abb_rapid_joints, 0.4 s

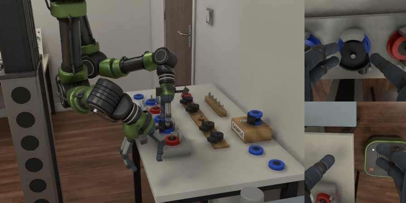R joints 75 -19 131 47 -98 114, 246 -451 971, 13 2 -99, -99 -8 -13, 62, tips 0 -40 146, 12 39 147, -12 39 147. L joints -38 6 101 34 -86 124, 394 -97 920, -2 2 -100, -14 -99 -2, 46, tips 0 31 145, 12 -32 146, -12 -32 147. Torso joints 712. Base. Camera 107 -1292 1510, 18 91 -39, 98 -20 -3
T_ROB_R: MoveAbsJ [74.8,-18.6,131.1,47.4,-97.8,113.7], vmax, fine, tool0;
T_ROB_R: g_MoveTo 62.1;
T_ROB_R: Set_thumb [0.0,-40.5,146.0];
T_ROB_R: Set_index [11.5,38.7,146.8];
T_ROB_R: Set_middle [-11.5,38.9,146.8];
T_ROB_L: MoveAbsJ [-37.7,5.6,100.7,33.6,-86.2,123.8], vmax, fine, tool0;
T_ROB_L: g_MoveTo 45.8;
T_ROB_L: Set_thumb [0.0,31.0,144.7];
T_ROB_L: Set_index [11.5,-31.8,146.3];
T_ROB_L: Set_middle [-11.5,-31.9,146.6];
Set_torso [712.4];
Set_base [0.0,0.0,0.0];

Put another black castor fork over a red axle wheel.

T_ROB_R: g_MoveTo 62.9;
T_ROB_R: Set_thumb [0.0,-40.9,146.0];
T_ROB_R: Set_index [11.5,38.6,146.8];
T_ROB_R: Set_middle [-11.5,38.6,146.8];
T_ROB_L: MoveAbsJ [-35.9,18.8,85.9,34.3,-85.3,121.0], vmax, fine, tool0;
T_ROB_L: g_MoveTo 55.2;
T_ROB_L: Set_thumb [0.0,36.4,145.2];
T_ROB_L: Set_index [11.5,-35.7,146.5];
T_ROB_L: Set_middle [-11.5,-35.4,146.8];
Set_base [0.1,0.1,0.0];
